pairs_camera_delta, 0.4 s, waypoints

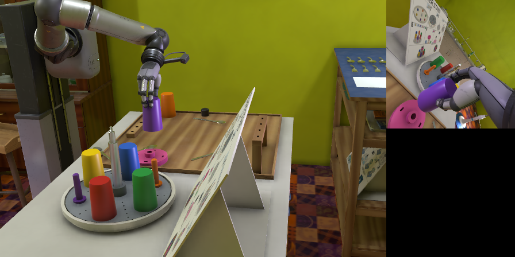R -112 -69 1155, -1 99 12, -21 11 -97, 42, tips 12 10 105, 20 65 105, 5 65 105, -9 36 47. Base. Camera 1336, -4 -93 -37

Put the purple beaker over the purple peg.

position x=-107 y=+34 z=-130 rotation rx=+0.6 ry=+17.0 rz=+6.5 grip=-15 thumb thumb_x=+1 thumb_y=+12 thumb_z=-2 index index_x=-1 index_y=-6 index_z=-1 middle middle_x=+0 middle_y=-6 middle_z=-1 ring ring_x=+0 ring_y=+0 ring_z=+0 | base forward=+0 left=+0 turn_left=+0.0
